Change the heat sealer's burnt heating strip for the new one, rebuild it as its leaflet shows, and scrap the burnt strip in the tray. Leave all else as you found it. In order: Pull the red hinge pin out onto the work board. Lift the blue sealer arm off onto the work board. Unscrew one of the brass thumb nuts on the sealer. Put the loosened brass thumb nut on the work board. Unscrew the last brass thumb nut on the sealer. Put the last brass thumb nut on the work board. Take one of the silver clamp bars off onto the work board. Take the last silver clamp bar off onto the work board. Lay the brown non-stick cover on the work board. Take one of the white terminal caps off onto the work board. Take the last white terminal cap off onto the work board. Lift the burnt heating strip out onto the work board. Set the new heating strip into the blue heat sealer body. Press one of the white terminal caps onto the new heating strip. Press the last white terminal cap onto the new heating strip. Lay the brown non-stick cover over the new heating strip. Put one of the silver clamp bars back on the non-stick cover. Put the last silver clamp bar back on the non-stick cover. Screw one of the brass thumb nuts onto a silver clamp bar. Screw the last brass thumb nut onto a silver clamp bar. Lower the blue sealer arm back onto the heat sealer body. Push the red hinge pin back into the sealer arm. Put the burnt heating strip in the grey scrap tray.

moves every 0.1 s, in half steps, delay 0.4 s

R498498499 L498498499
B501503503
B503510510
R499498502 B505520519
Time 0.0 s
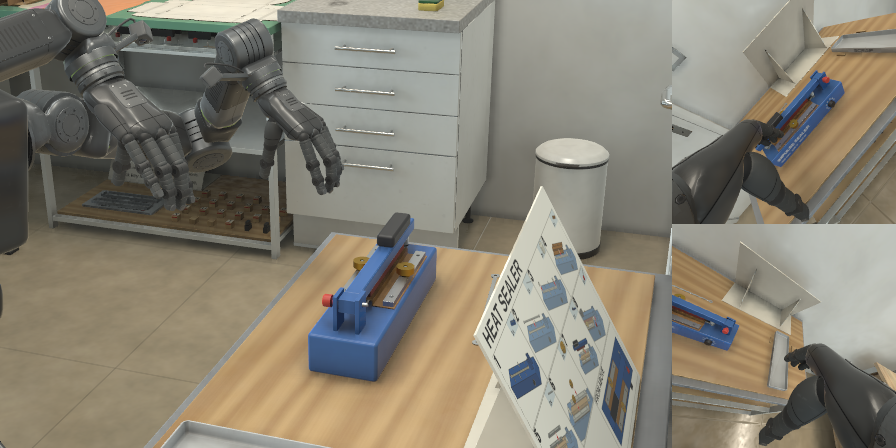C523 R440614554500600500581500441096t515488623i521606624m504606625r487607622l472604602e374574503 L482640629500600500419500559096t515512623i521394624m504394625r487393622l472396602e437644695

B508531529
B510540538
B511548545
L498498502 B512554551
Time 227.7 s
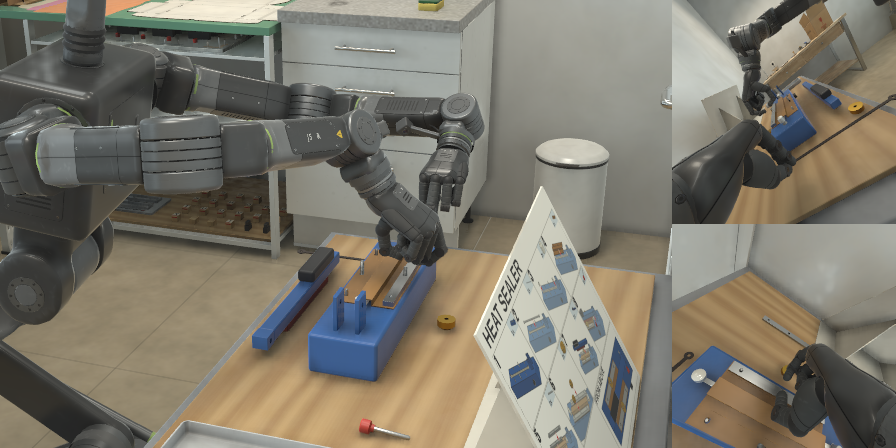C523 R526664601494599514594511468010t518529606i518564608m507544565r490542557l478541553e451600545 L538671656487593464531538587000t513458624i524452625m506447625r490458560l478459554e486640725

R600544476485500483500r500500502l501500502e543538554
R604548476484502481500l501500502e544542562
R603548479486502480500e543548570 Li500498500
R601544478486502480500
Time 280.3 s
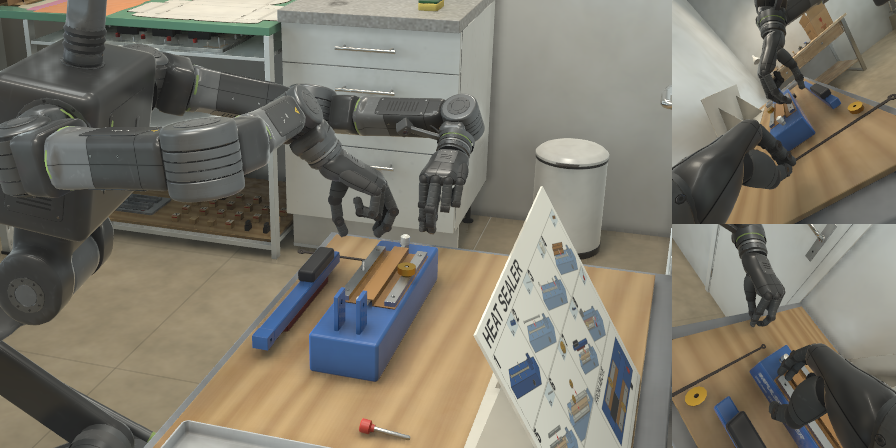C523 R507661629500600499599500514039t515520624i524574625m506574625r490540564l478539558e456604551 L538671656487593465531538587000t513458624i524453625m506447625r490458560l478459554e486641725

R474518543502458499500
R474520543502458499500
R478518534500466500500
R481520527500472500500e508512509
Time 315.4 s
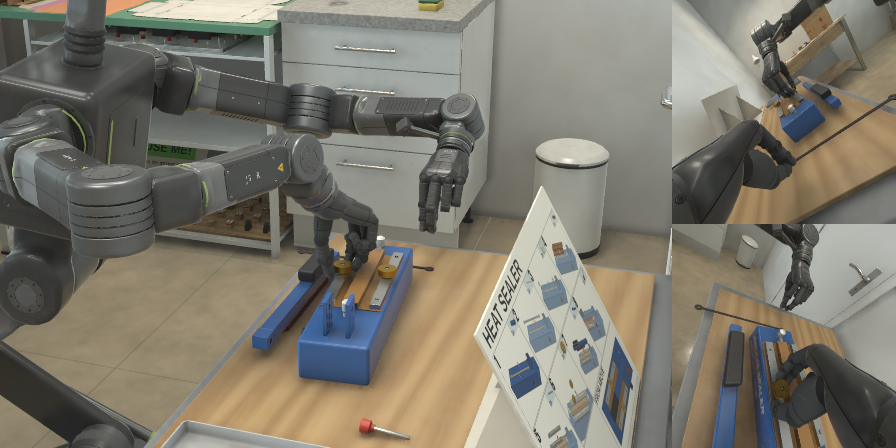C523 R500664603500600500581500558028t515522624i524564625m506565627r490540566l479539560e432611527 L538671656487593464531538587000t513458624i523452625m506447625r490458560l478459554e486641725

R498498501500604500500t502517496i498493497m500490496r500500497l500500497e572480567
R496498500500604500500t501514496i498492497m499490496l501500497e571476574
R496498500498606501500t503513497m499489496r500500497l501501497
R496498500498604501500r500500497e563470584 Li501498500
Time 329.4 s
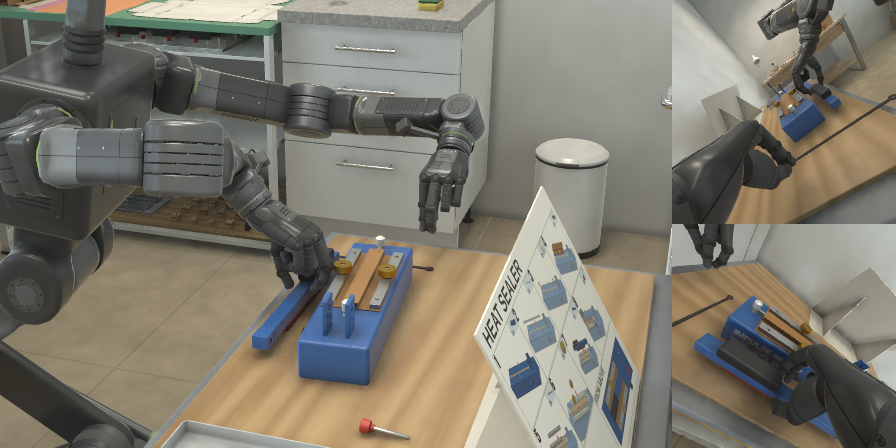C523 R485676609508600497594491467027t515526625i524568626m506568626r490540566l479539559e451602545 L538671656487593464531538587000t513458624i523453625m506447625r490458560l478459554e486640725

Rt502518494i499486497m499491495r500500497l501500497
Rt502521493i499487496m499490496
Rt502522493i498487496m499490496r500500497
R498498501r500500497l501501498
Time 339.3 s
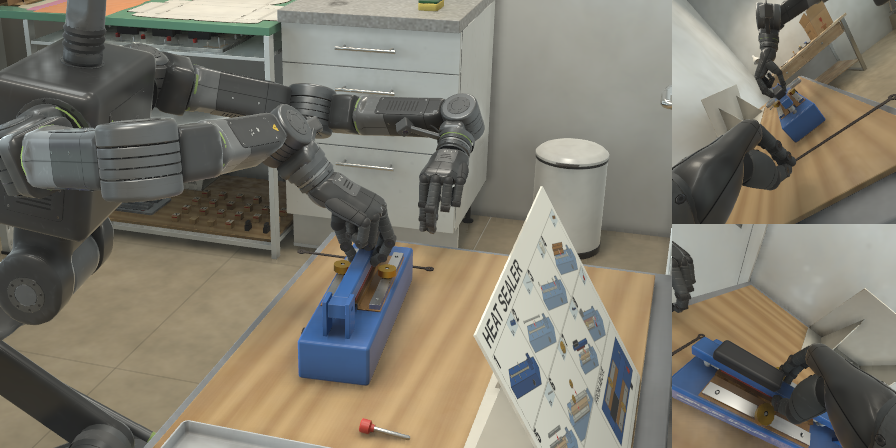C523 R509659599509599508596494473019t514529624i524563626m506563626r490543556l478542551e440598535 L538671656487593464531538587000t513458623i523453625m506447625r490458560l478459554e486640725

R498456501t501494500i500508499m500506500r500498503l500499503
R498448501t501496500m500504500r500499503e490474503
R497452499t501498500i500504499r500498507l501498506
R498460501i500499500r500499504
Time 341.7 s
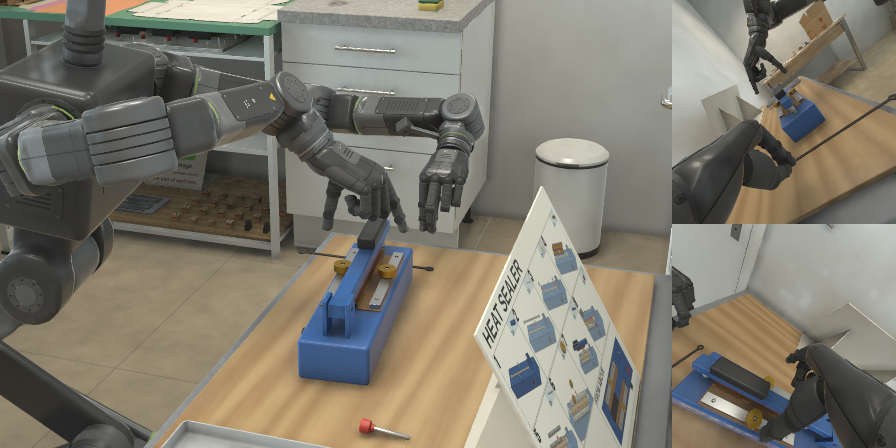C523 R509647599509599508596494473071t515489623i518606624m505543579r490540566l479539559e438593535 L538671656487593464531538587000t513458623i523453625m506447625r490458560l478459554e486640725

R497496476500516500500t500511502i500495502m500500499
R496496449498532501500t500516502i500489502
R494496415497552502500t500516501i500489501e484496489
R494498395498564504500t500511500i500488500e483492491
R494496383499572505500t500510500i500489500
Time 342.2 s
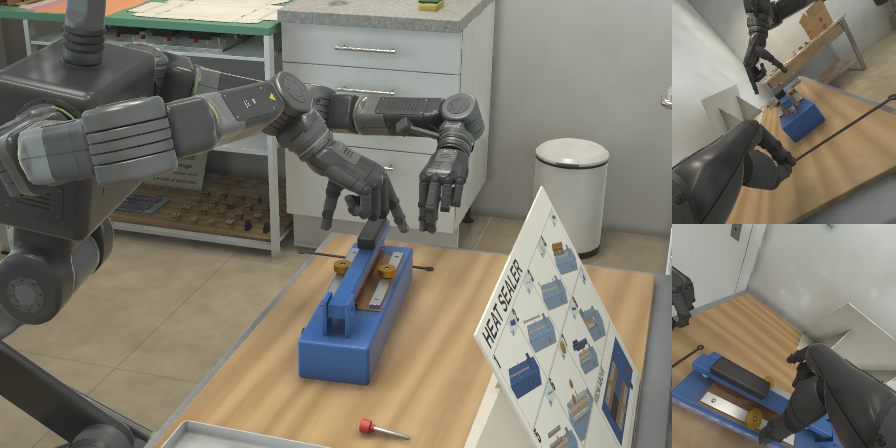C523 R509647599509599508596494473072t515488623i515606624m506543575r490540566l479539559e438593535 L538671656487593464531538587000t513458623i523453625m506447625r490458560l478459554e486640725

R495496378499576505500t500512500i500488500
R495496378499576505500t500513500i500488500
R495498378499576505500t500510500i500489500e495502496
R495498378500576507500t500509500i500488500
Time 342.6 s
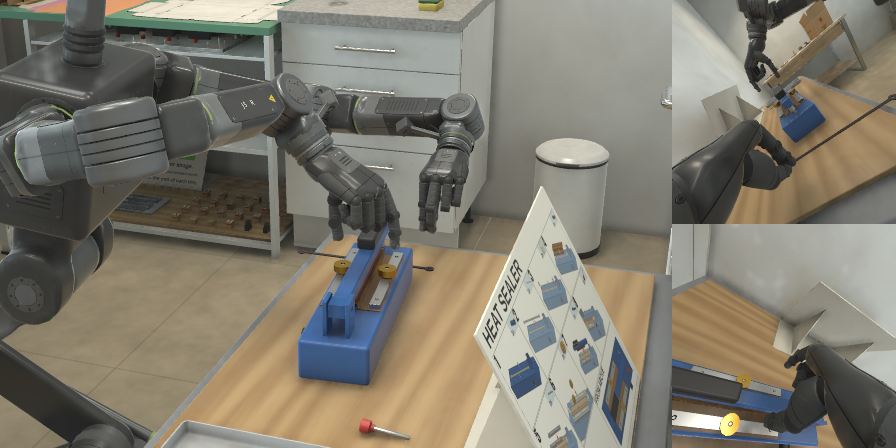C523 R508647585509600504584494447048t515505625i515593625m506543574r490540566l479539559e435592533 L538671656487593464531538587000t513458623i523453625m506447625r490458560l478459554e486640725

R495496378500576507500t500500499i500497499
R494496380501576506500t501508498i501490498m500500498r500501499l500501499
R494496380500574504500t500502500i499497500m500501500r500500501l500500501e514504508
R495502385500570504500t500505499i500494499r500501500l500501500
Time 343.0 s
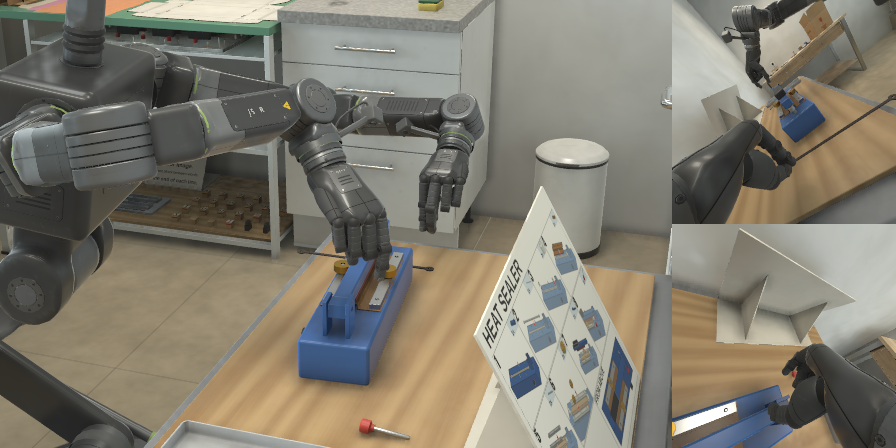C523 R507647562506600500548497413027t515519625i515578626m506543574r490540566l479539559e432593531 L538671656487593465531538587000t513458623i523453625m506447625r490458560l478459554e486640725

R495508394502566503500t499498501i499502501m500500501r500500501l500500501
R496532426501546502500t500503500i500496500
R497554463500524500500t501511498i501490498m500500497r500500498l500500498
R497568488498508501500t500503500i500497500m499500500r500499500l501500500
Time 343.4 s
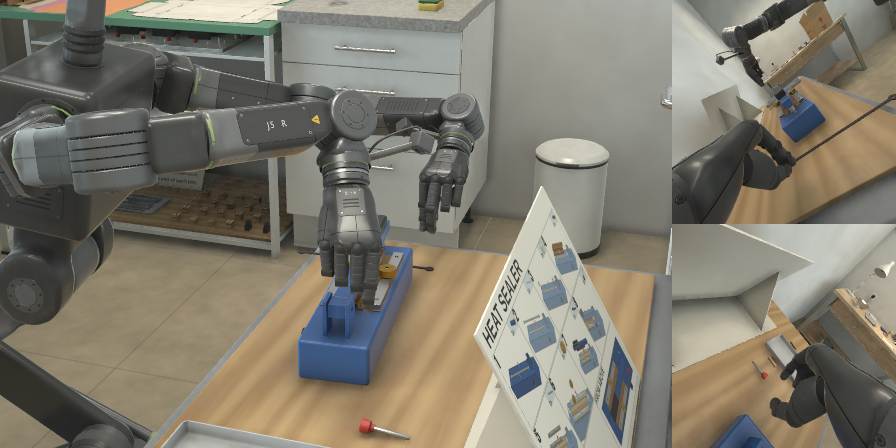C523 R507647538502600500500499400015t516525624i516568624m506543573r490540565l479539559e433594531 L538671656487593465531538587000t513458623i523453625m506447625r490458560l478459554e486640725

R498570497t499496501i499504501m500500501e513526502
R498572501r500500501l500500501
R499572503499500498500
R498568504i500502500
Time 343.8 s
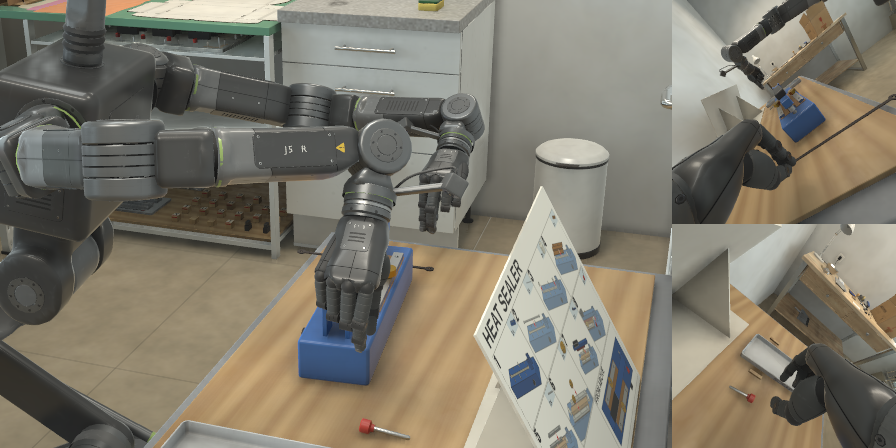C523 R506652522500600500468500405011t516529624i516564625m506544573r490541566l479539559e436598532 L538671656487593465531538587000t513458623i523453625m506447625r490458560l478459554e486640725

R498556501
R498532501
R498512501
hold
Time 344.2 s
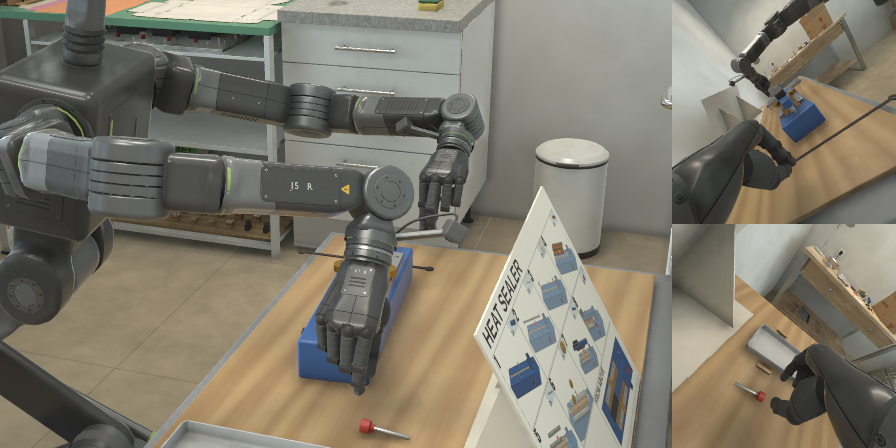C523 R506667522499600500467500406016t515525625i515568626m506544574r490540566l479539560e438604532 L538671656487593465531538587000t513458623i523453625m506447625r490458560l478459554e486640725

hold
hold
hold
hold
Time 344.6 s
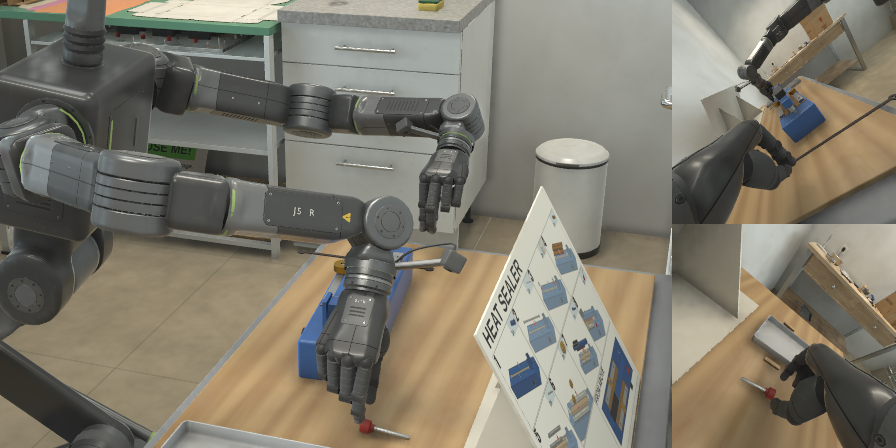C523 R506675522500600500467500406017t515525625i515569625m506544574r490540566l479539560e439607532 L538671656487593465531538587000t513458623i523453625m506447625r490458560l478459554e486640725

R498496504
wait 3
R498510504500496500500
R496522505500494500500
R496528505500494500500
R497526502t501505500i500497500
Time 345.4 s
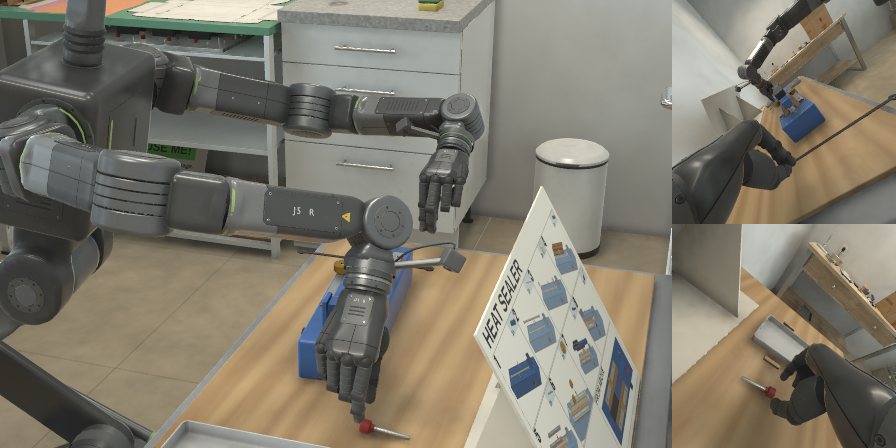C523 R506675522500600500467500406017t515525625i515569625m506544574r490540566l479539560e439607532 L538671656487593465531538587000t513458623i523453625m506447625r490458560l478459554e486640725

R498520501t501507500i500495500
R498514501i500495500
R499506503t500506500i500494500
Rt499505500i500494500
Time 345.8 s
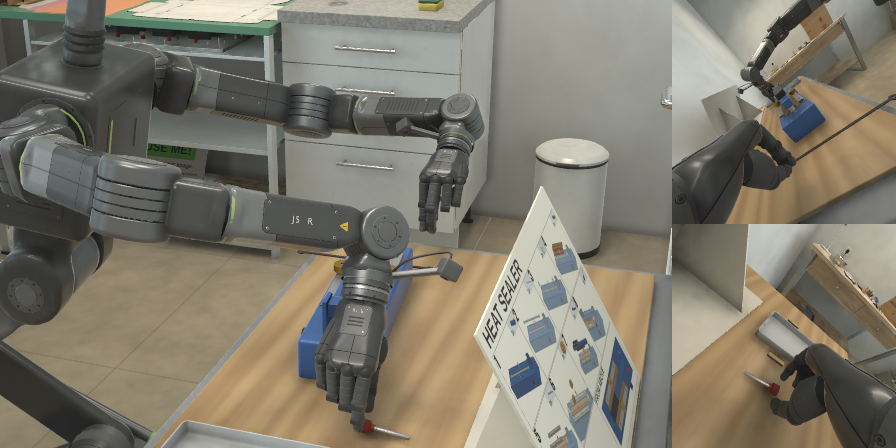C523 R506679523500600500470500405017t515525625i515569625m506544574r490540566l479539560e439609531 L538671656487593465531538587000t513458623i523453625m506447625r490458560l478459554e486640725

Rt500505500i501494500
Rt500503499i501496499 Lt501497499
Rt501507497i501492497m500500498r500500498l500500498
Rt501508497m500500497r500500497l501500497
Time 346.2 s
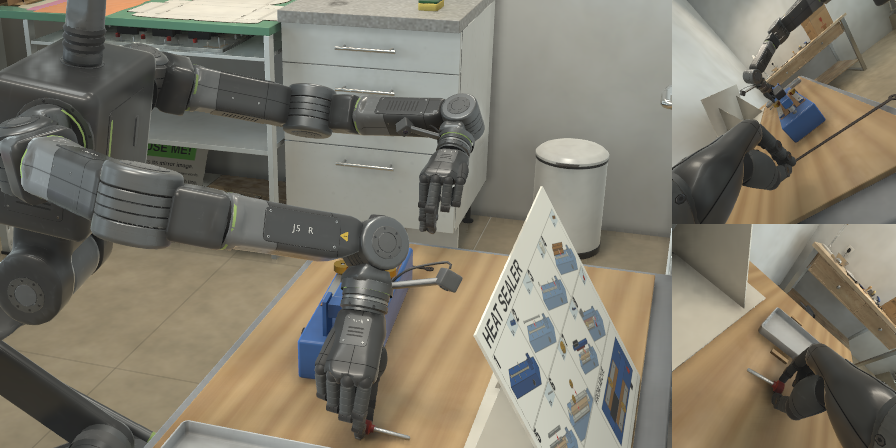C523 R506682523500600500470500405006t515532625i515563626m506544574r490540566l479539560e439611531 L538671656487593465531538587000t513458623i523453625m506447625r490458560l478459554e486640725

Rt501510497i501491497m500500497
Ri501492498m500500497r500500497l501501497
Rm500500497r500500497
R497490502m500500497l500500498
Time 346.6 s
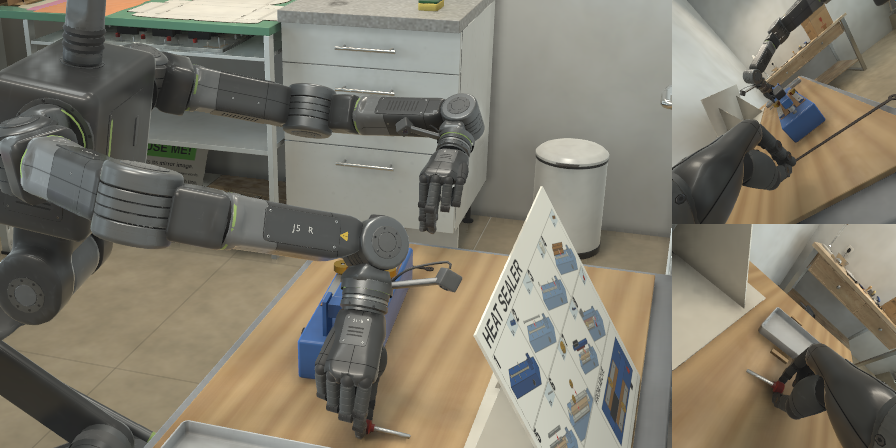C523 R506682523500600500470500405005t515533625i515561626m507544573r490540565l478539559e439611531 L538671656487593465531538587000t513458623i523453625m506447625r490458560l478459554e486640725

R494476506m500500497r500500497l500500498e498484501
R484460521
R469450546500498496500t501509498m500500497r500501498l500501498
R454446567
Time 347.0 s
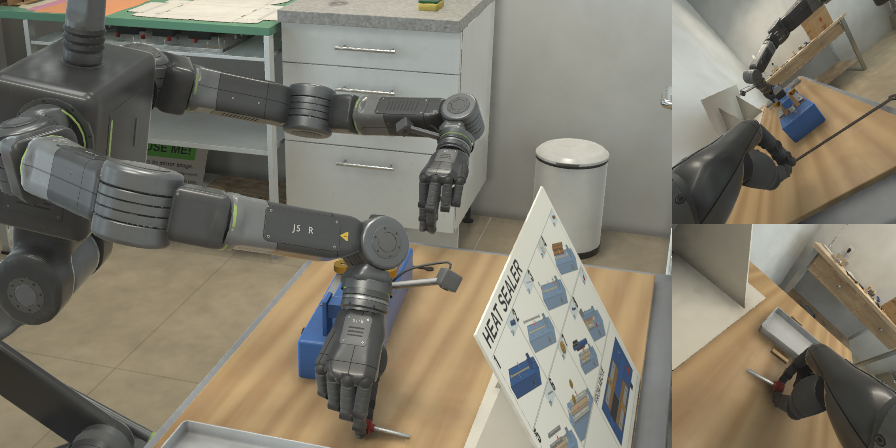C523 R506682523500600500470500405004t515533624i515561626m507544569r490540561l479540555e439611532 L538671656487593465531538587000t513458623i523453625m506447625r490458560l478459554e486640725

R443440577499498494500
R442438583497498495500m500501498r499501499
R441436586497496495500e481466495
R441436586499496494500e487450505 Le501500495
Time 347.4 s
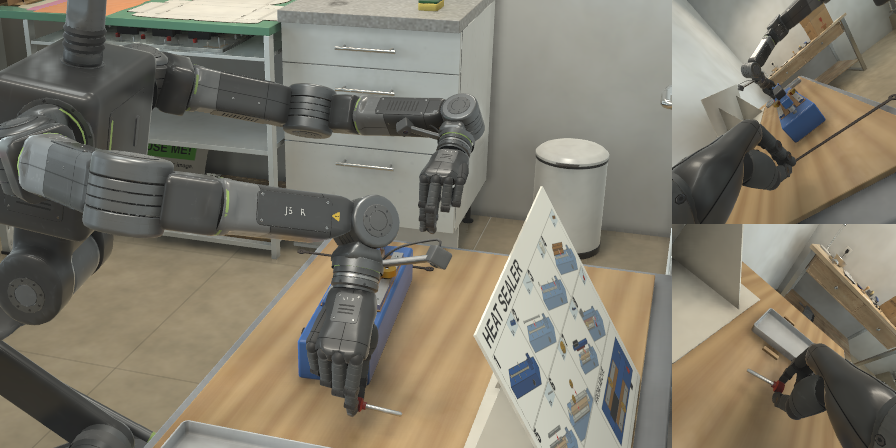C523 R502675528502600500471500404004t515533625i515561626m507544566r490541559l479541553e437607530 L538671656487593465531538587000t513458623i523453625m506447625r490458560l478459554e486640725

R440436584500498496500e489434513
R443442580500498496500e496434521
R452452568e498436524
R463466552499498498500e501452521
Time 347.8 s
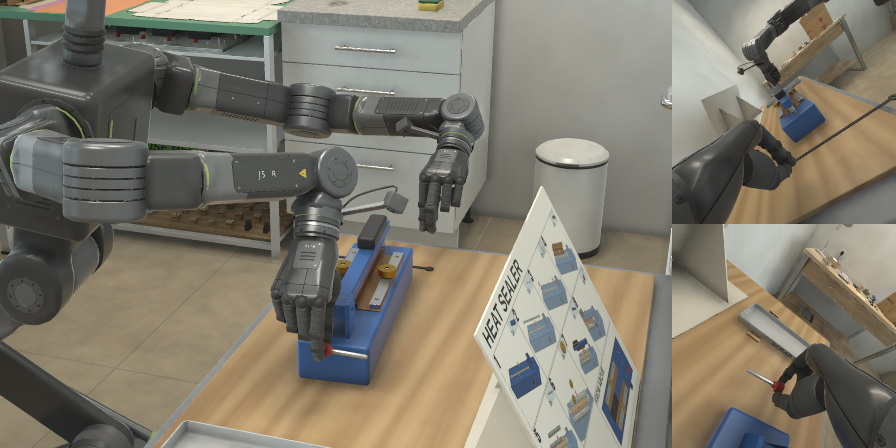C523 R492663543506600498473500404005t515534625i515561626m507545564r490542558l478541552e431602528 L538671656487593465531538587000t513458623i523453625m506447625r490458560l478459554e486640725

R475480533e501470513
R484492524500500500500
R487498517
R487500517502500499500
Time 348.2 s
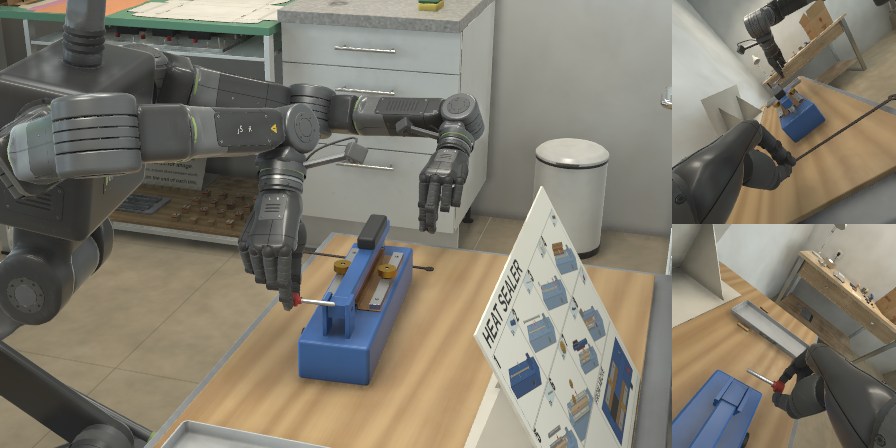C523 R482653557509600497474500403005t515534625i515561626m507545564r490542558l478541552e429590531 L538671656487593464531538587000t513458623i523453625m506447625r490458560l478459554e486641725

R487500517
R487504517
R489512516499500498500
R490524515
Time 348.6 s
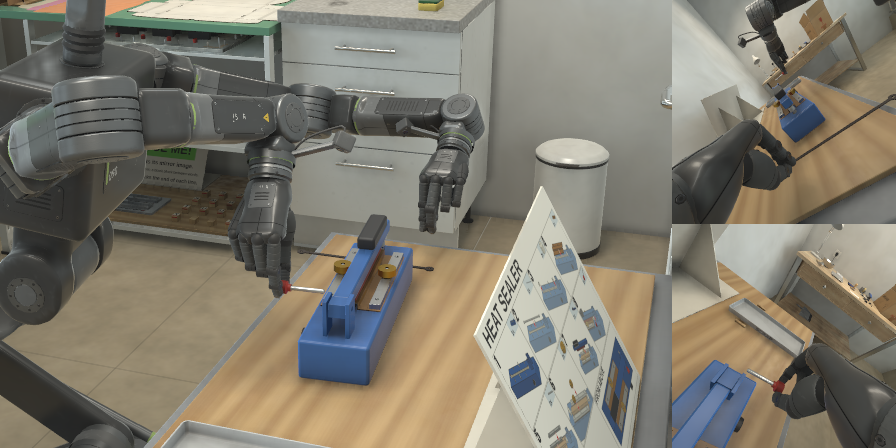C523 R479652562510599497474500403005t515534625i515561626m507545564r490542558l478541552e430586533 L538671656487593465531538587000t513458623i523453625m506447625r490458560l478459554e486641725

R491536512
R492534510
R494520506
hold
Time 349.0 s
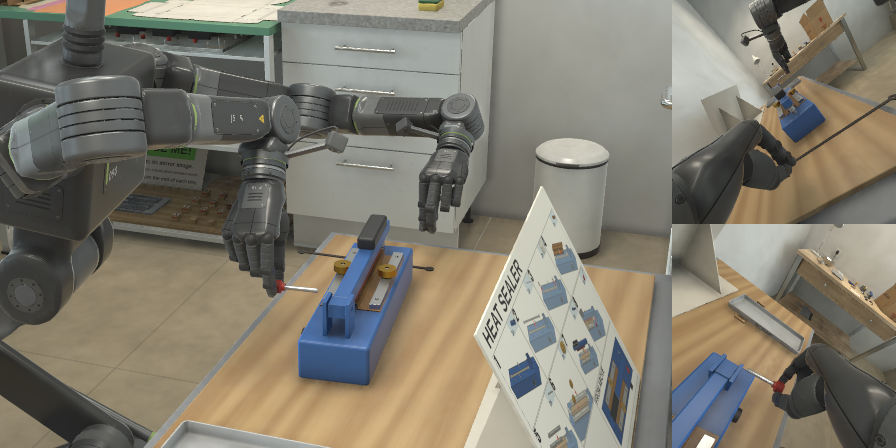C523 R477654565511599497474500403005t515534625i515561626m507545564r490542558l478541552e431586533 L538671656487593465531538587000t513458623i523453625m506447625r490458560l478459554e486641725

hold
hold
hold
hold
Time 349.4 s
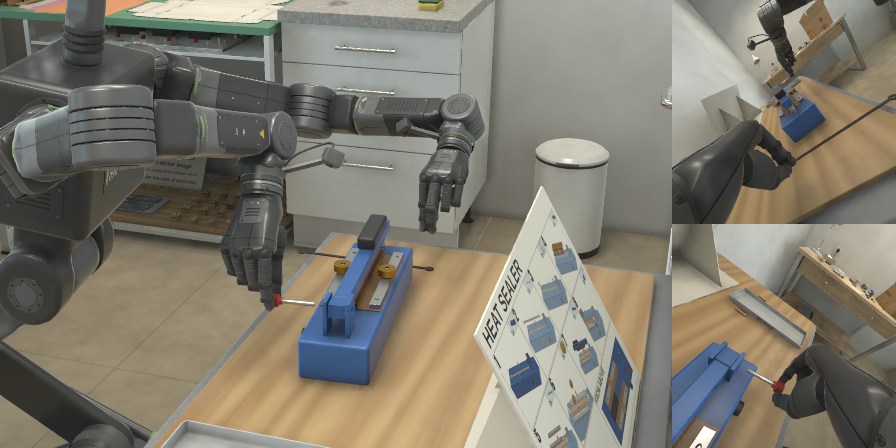C523 R476660566511599497474500403005t515534625i515561626m507545564r490542558l478541552e433588534 L538671656487593465531538587000t513458623i523453625m506447625r490458560l478459554e486641725

hold
R504498500499500498500
R508498498
R511500498499502498500
R511498498
R511498498
R511498498
R511498498
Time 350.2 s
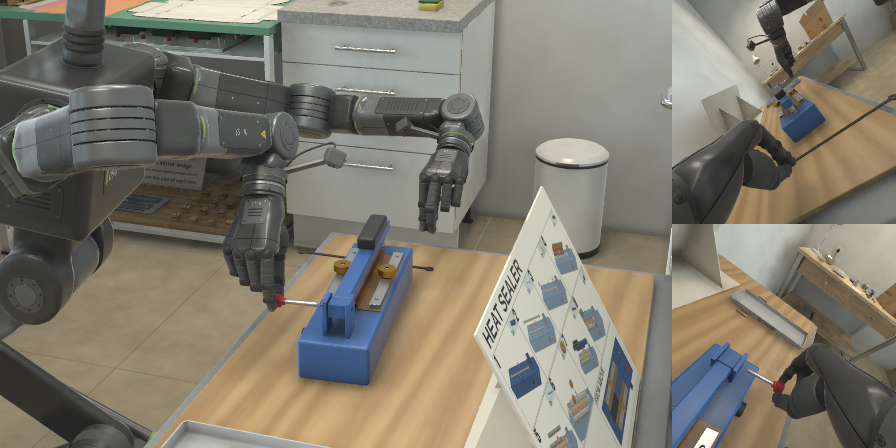C523 R477660566512599497474500403005t515534625i515561626m507545564r490542558l478541552e433588534 L538671656487593465531538587000t513458623i523453625m506447625r490458560l478459554e486641725

R510498497
hold
R500498500
hold
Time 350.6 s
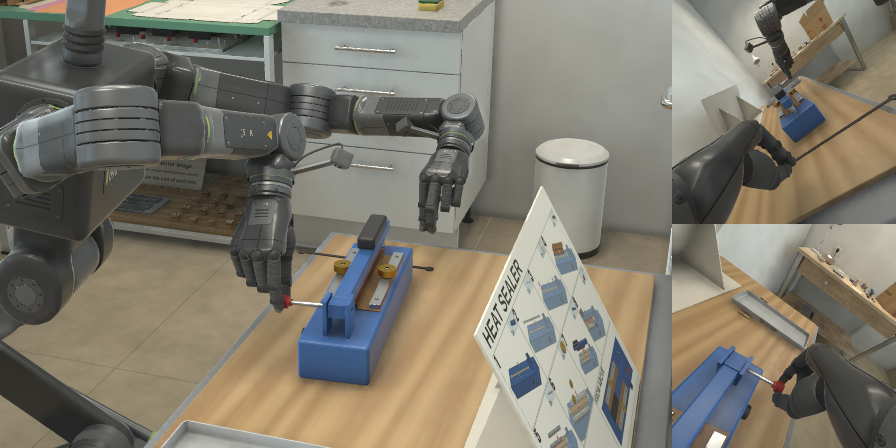C523 R479660566512599497474500404005t515534625i515561626m507545564r490542558l478541552e434589534 L538671656487593465531538587000t513458623i523453625m506447625r490458560l478459554e486641725

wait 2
R504498500
R511498498
R514496496
R519496496e507494508
R522498494
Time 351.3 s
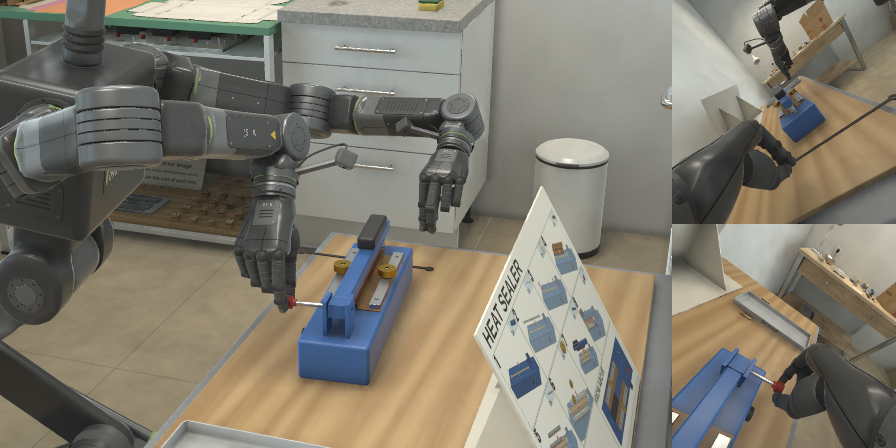C523 R481660565512599497474500404005t515534625i515561626m507545564r490542558l478541552e435589535 L538671656487593465531538587000t513458623i523453625m506447625r490458560l478459554e486641725

R525498495
R525498495
R522496494
R520496495
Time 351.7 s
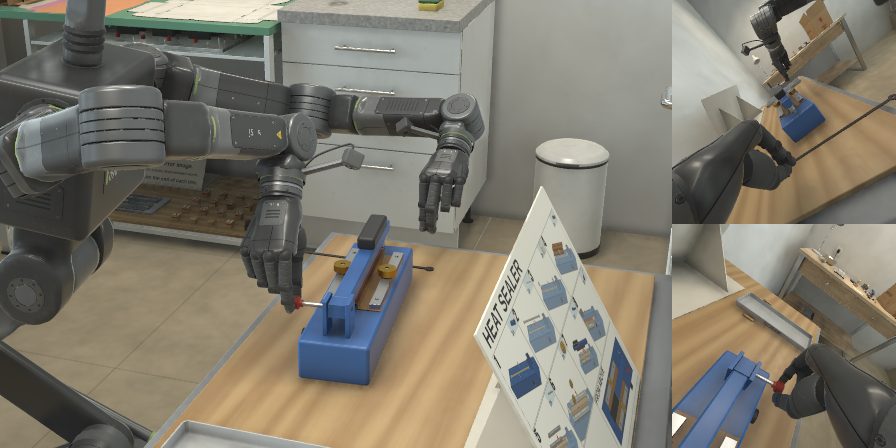C523 R483660564512599497474500404005t515534625i515561626m507545564r490542558l478541552e436589535 L538671656487593465531538587000t513458623i523453625m506447625r490458560l478459554e486641725

R514498496t502509498r500501499
R508498498
hold
hold
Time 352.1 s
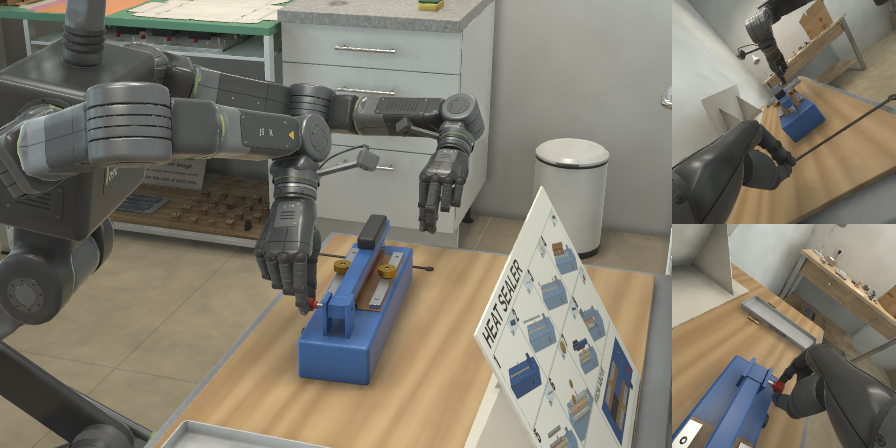C523 R488660563512599497474500404005t515534625i515561626m507545564r490542558l478541552e438589537 L538671656487593465531538587000t513458623i523453625m506447625r490458560l478459554e486641725

hold
Lt502496499
hold
hold
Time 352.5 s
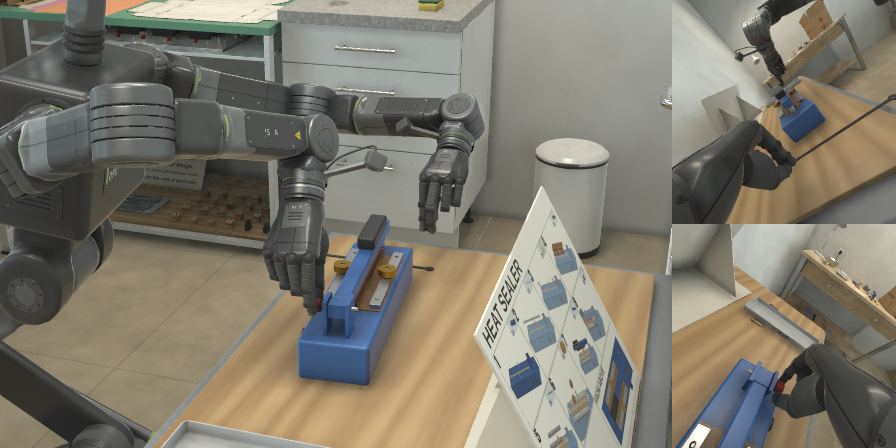C523 R490660563512599497474500404005t515534625i515561626m507545564r490542557l478541552e438589537 L538671656487593464531538587000t513458623i523453625m506447625r490458560l478459554e486641725

R498496501t501504499i501495499
Rt499500500i500499500
Rt500499500i500501500 Lt501497499
R500494500t500498500i500502500
R498480501t501498500i500502500
R498464501t501497500i500503500
R498456501t500492499i499507499m500500502r500498502l500499502
R498460501t500494499i500505499m500499507r500499504l501498503
R498474501l500499505
